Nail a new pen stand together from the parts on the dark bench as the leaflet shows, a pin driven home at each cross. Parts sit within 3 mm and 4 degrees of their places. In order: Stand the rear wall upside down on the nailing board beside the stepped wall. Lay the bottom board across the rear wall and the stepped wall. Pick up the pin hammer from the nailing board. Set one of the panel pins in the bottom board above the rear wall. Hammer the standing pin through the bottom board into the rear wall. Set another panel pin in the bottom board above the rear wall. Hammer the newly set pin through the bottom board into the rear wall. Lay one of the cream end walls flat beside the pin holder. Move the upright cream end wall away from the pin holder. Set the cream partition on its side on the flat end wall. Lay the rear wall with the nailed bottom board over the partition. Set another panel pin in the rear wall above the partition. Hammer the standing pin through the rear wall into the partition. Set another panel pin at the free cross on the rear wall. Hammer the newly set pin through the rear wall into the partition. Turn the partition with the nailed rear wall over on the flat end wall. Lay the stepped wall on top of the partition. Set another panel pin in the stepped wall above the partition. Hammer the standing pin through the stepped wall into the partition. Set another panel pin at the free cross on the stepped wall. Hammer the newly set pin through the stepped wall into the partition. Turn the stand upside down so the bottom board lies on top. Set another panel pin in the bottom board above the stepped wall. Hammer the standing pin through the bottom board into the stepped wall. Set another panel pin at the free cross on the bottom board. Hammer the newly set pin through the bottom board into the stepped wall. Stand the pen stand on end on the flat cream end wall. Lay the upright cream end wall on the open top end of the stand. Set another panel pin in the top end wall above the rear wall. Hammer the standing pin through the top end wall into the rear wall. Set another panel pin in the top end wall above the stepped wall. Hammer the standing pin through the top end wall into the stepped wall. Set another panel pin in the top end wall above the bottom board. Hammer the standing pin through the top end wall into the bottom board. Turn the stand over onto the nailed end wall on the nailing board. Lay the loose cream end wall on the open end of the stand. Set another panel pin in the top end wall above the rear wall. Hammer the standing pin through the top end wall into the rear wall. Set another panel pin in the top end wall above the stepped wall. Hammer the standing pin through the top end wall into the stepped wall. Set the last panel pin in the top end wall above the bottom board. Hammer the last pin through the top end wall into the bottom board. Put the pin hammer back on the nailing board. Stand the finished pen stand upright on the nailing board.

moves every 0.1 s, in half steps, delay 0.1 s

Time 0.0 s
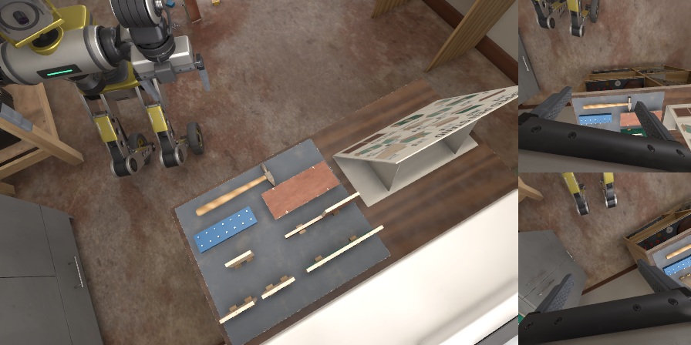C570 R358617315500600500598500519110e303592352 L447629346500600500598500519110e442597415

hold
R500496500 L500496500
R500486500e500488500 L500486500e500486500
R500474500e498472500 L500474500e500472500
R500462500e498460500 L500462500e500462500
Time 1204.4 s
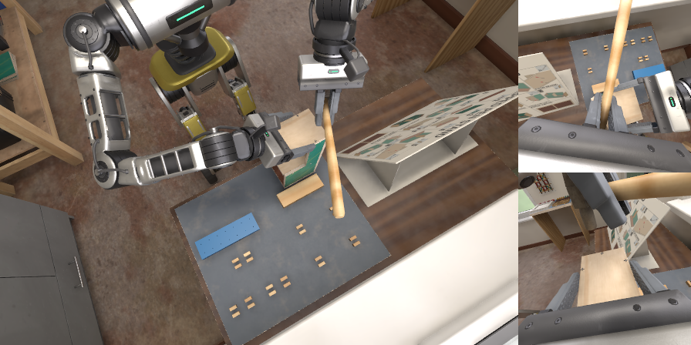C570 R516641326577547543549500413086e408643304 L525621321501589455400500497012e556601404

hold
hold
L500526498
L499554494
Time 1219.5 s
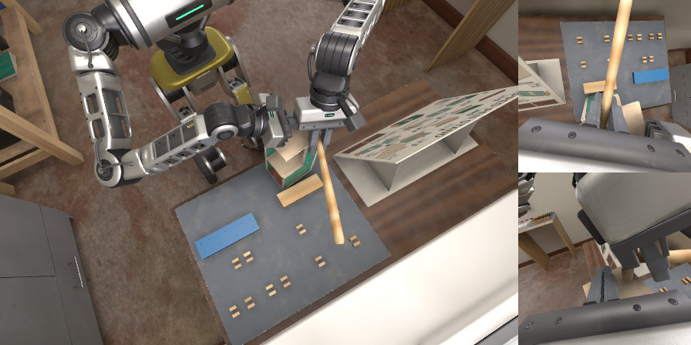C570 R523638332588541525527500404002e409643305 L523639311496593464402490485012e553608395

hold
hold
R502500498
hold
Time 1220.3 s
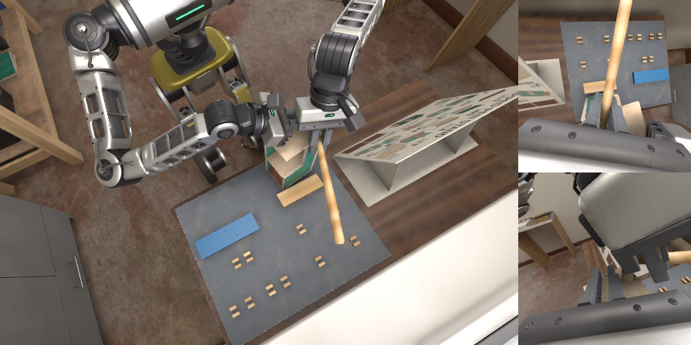C570 R523638332587542524527500404012e410642304 L524639311496593464402490485012e553608395

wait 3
R502504498
R502508498
R502510498
R504512497
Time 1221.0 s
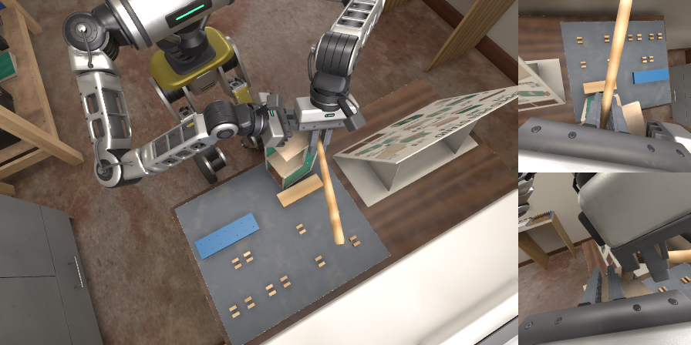C570 R522638332587542524527500404012e410643304 L524639311496593464402490485012e553608395

hold
hold
R502510498
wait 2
R502510498500500502497
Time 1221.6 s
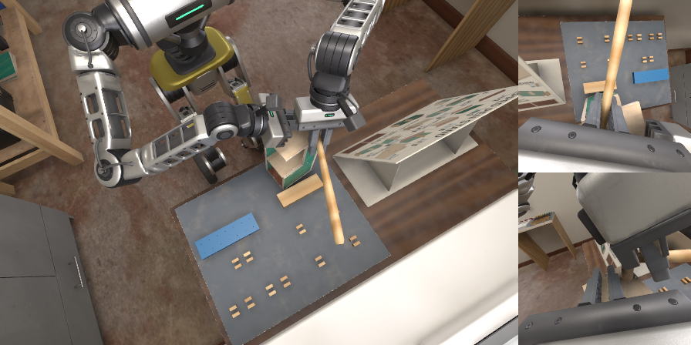C570 R522638332588541524527500404012e409643305 L523639311496593464402490485012e553608395

hold
R504510497500500502497
hold
hold
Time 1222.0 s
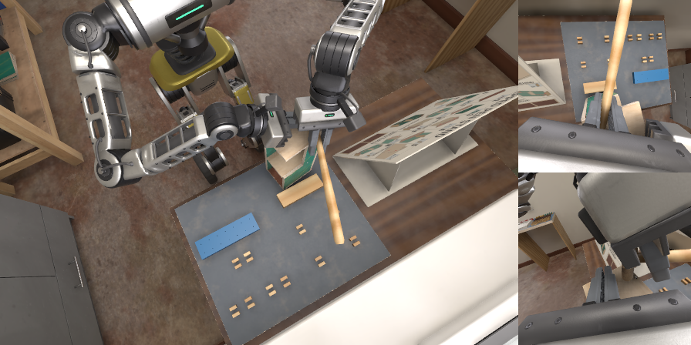C570 R523638332588541525527499404003e409643305 L523639311496593464402490485012e553608395

hold
R502510498501500504497
hold
hold
R504510497501500504505
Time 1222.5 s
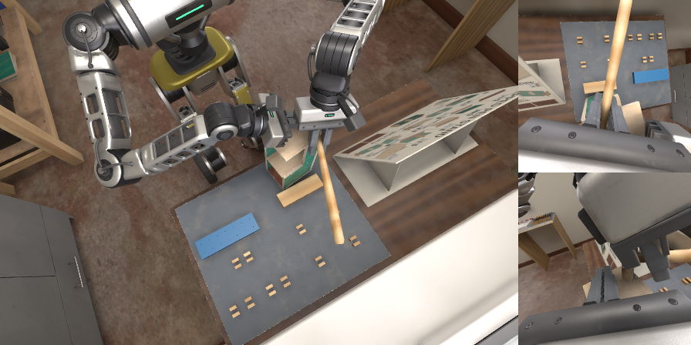C570 R522638332588541525527500404002e409643305 L523639311496593464402490485012e553608395

hold
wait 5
R502506498
R504502497
R504500497
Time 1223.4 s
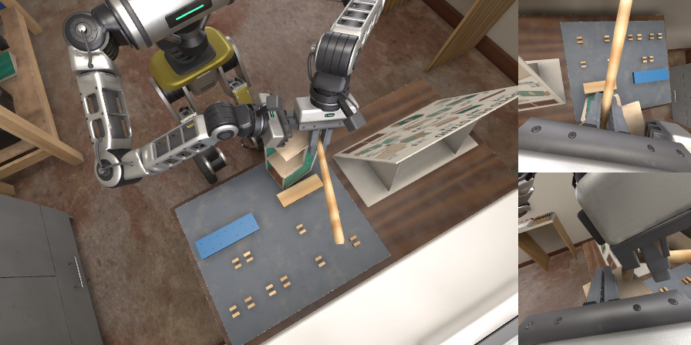C570 R523638332587542525527500404002e410643305 L523639311496593464402490485012e553608395

hold
hold
hold
hold
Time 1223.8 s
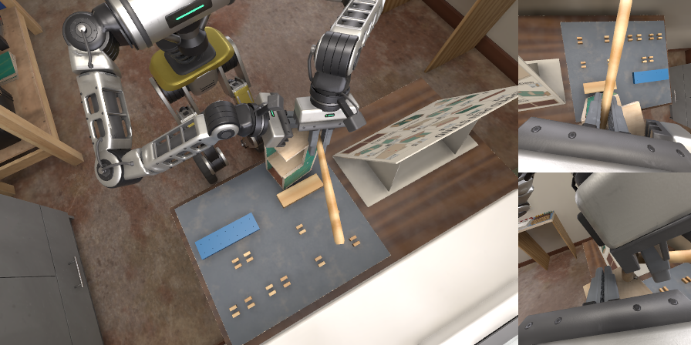C570 R523638332587543525527500404001e410643305 L524639311496593464402490485012e553608395

R502500500500502500490
hold
R504500497
hold
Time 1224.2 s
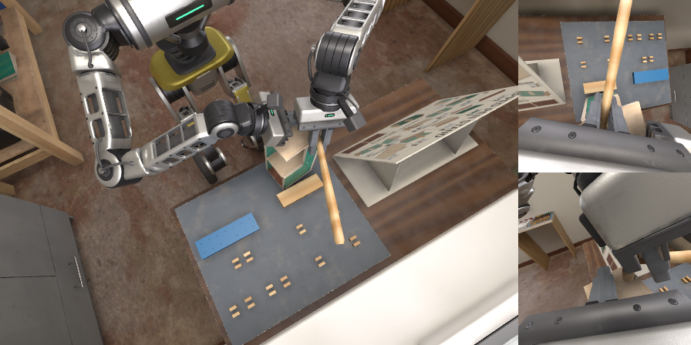C570 R523638332587542524527500404000e410643305 L524639311496593464402490485012e553608395

hold
L502502498500500500500
hold
hold
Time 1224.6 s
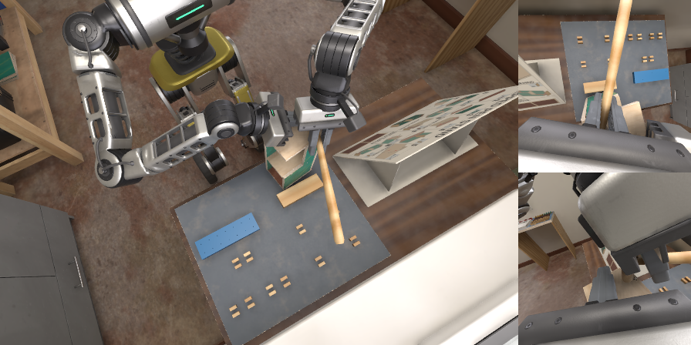C570 R523638332587542524527500404000e410642305 L524639311496593465402490485012e552608395

L500502502
hold
hold
R500502500500500500512 L500508500
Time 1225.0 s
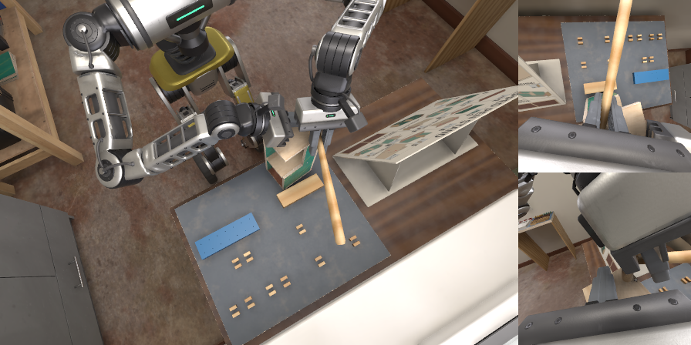C570 R523637331587542524527500404000e410642304 L524638311496593464402490485012e553608395

L500516500
L500522500
L502530498
R498502498 L502536498
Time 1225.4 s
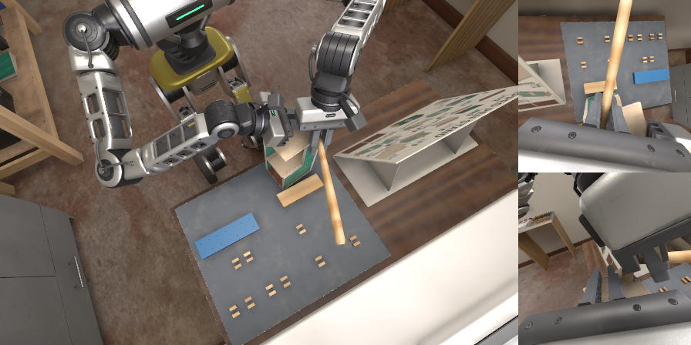C570 R523637332587542524527500404012e410642305 L524639311496593464402490485012e553608395

R493500497 L502540498
hold
hold
L502540498
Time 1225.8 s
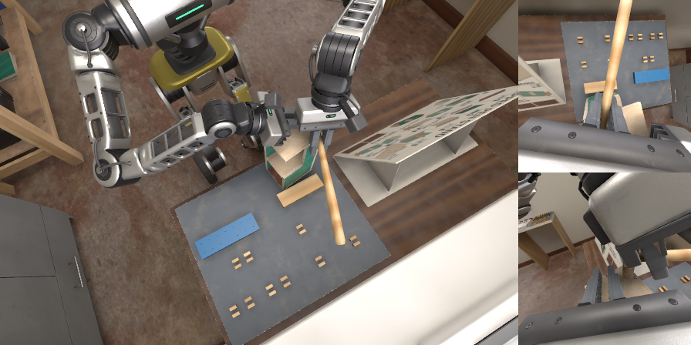C570 R522637332587542524527500404012e409642304 L524639311496593464402490485012e552608395

hold
hold
R504504497
R504506499
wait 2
R502506498
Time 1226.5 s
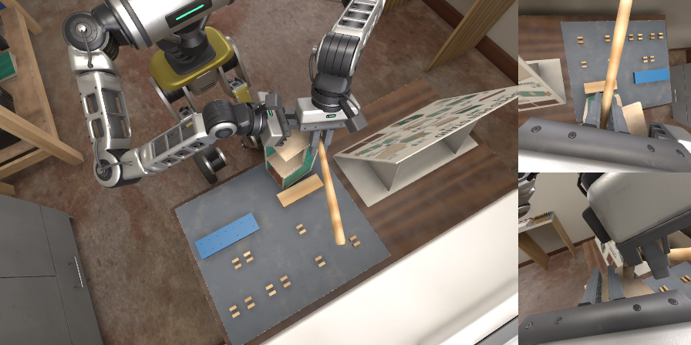C570 R522638332587542524527500404012e409643304 L524639311496593464402490485012e552608395

R502512498
R503514495
R503518495
hold
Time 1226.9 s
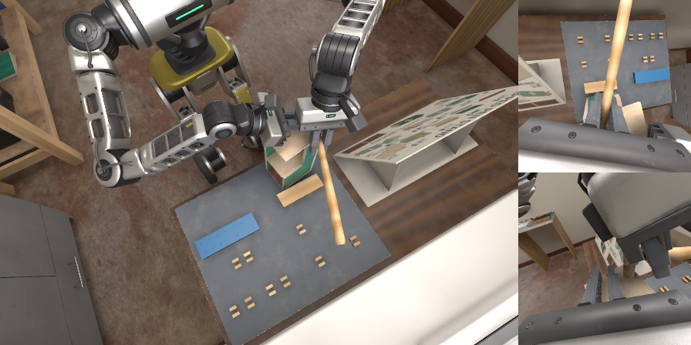C570 R522638332588541524527500404012e409643305 L524639311496593464402490485012e552608395

R501518496499500504488
hold
hold
hold
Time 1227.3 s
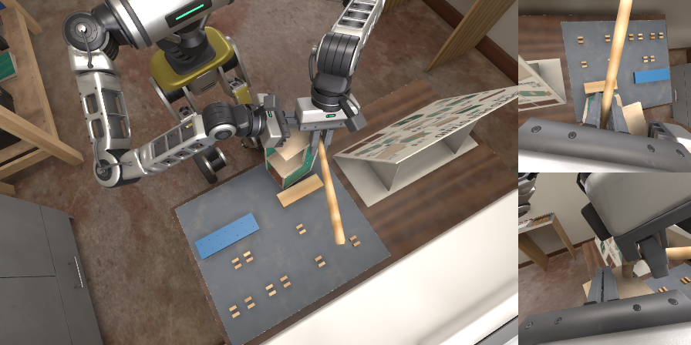C570 R522638332588541524527499404000e408644305 L524639311496593464402490486012e552608395

L503540495
hold
hold
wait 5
R502508498501500504512
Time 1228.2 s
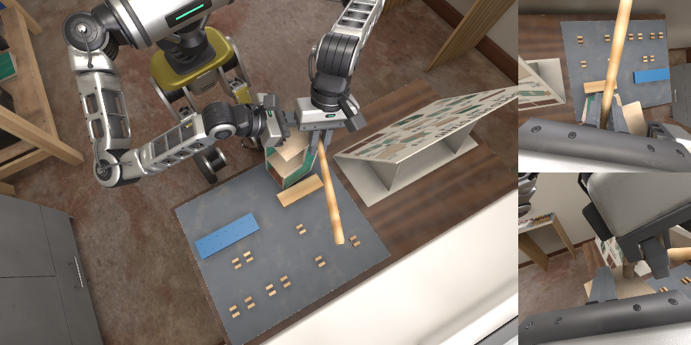C570 R522638332588541524527499404000e408644305 L524639311496593464402490485012e552608395

R500500500
hold
R502500498
hold
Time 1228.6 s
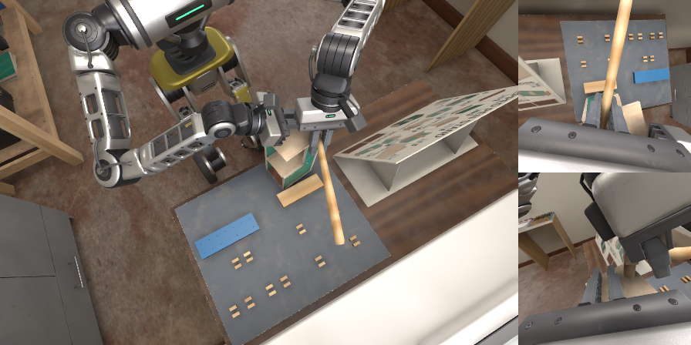C570 R521638332588542524527500404012e409643305 L524639311495593465402490485012e552608394

hold
R507502494
R511502494
R509502496
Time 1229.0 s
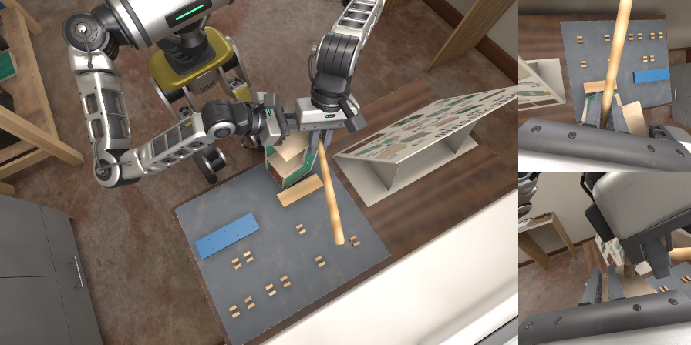C570 R521638332588542524527500404012e409643305 L524639311495593465402490485012e552608394

hold
R504508497
R502514498
R502514498
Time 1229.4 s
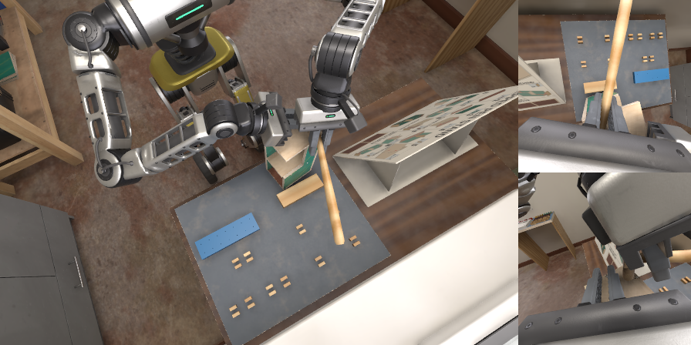C570 R522638332588542524527500404012e410643305 L524639311495593465402490485012e552608394

hold
hold
R503506495
R505500493
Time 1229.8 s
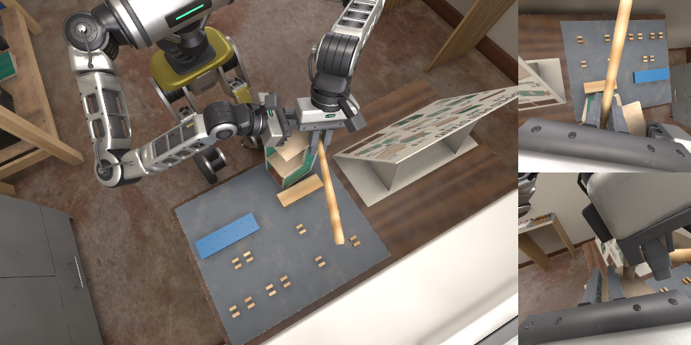C570 R522638332588541524527500404012e409644305 L524639311496593465402490485012e552608395

R505498493
R505500495
R504508497
R504514497
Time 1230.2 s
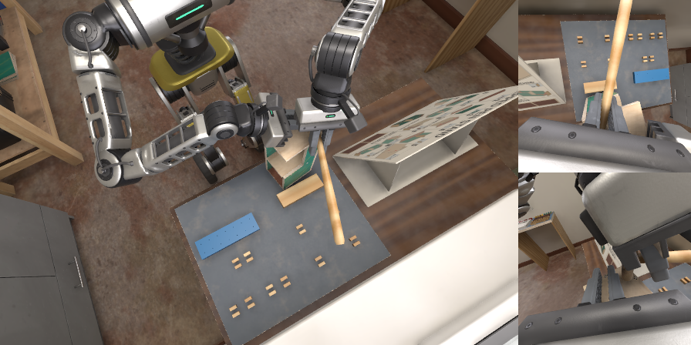C570 R523638332588542524527500404012e410643305 L524639311495593465402490485012e552608394

R504512497
hold
hold
R503514495501500504488
R503518495
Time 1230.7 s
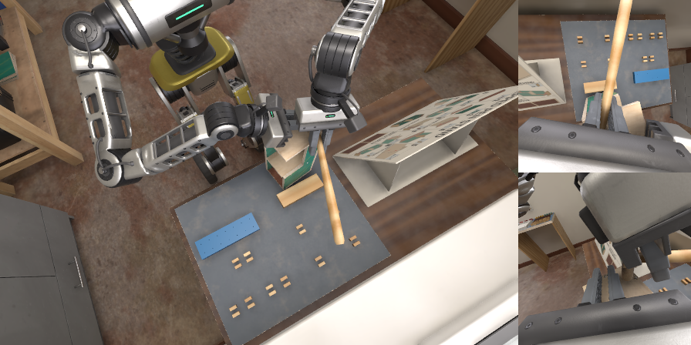C570 R523638332588541524527499404012e409644305 L524639311496593465402490485012e552608395

hold
hold
hold
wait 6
R503494495
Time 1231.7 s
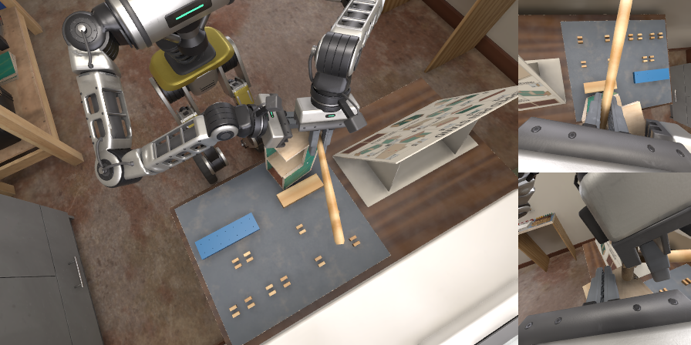C570 R523638332588540525527500404002e409644305 L524639311496593464402490485012e552608395

R503474495
R504468497
hold
hold
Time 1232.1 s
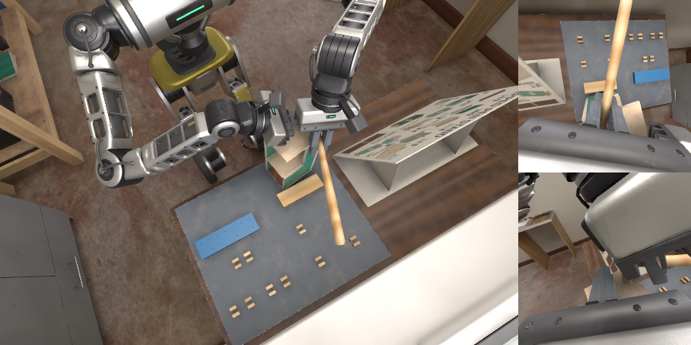C570 R523634331587542524527500404000e411641304 L524639311495594465402490485012e552608394

hold
hold
hold
R504502497 L504502497500500500500
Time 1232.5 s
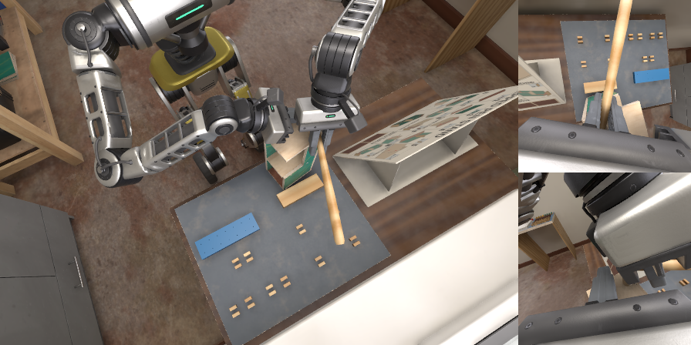C570 R523634332587542524527500404000e411641304 L524639311495593465402490485012e552608395

hold
hold
hold
hold
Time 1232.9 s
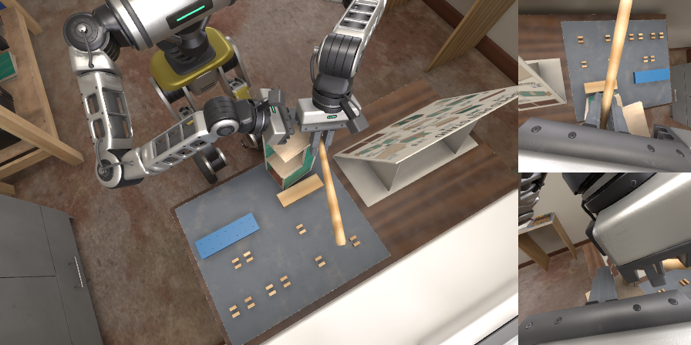C570 R523634331587542524527500404000e411641304 L524639311495594465402490485012e552608394

L500480500
R498502498 L502456498
R482502493 L507434494
R469502488500498500540 L515430493
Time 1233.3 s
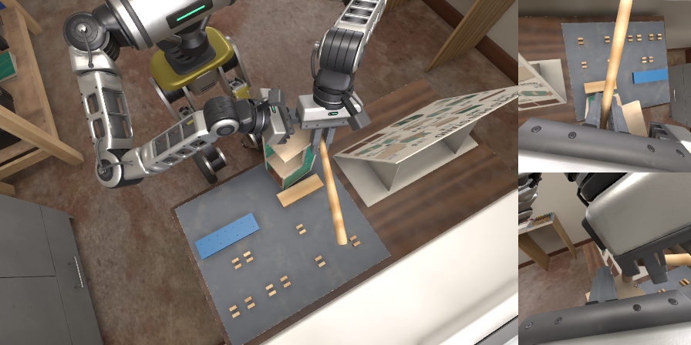C570 R523634331587542524527500404000e411641304 L524635311495593465402490485012e552606394

R462504481498488502540 L516434491
R463506479497478505540 L516448491
R469506478497466507540 L511472494
R478506480497458507540
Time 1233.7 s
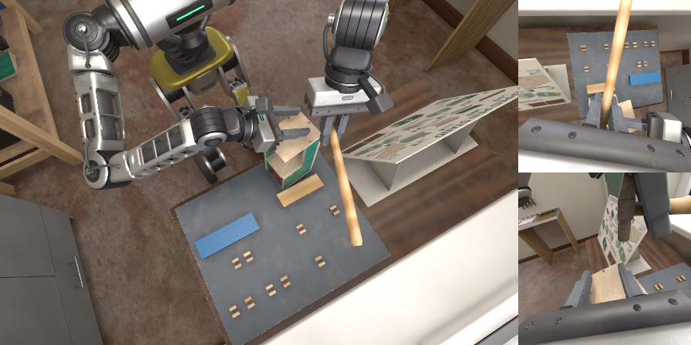C570 R516634328584544531534500406046e404640303 L528621309495593465402490485012e549599392

R485504485497462505531 L500500500
R488502490497470505500
R493500497498484502500
R498500500
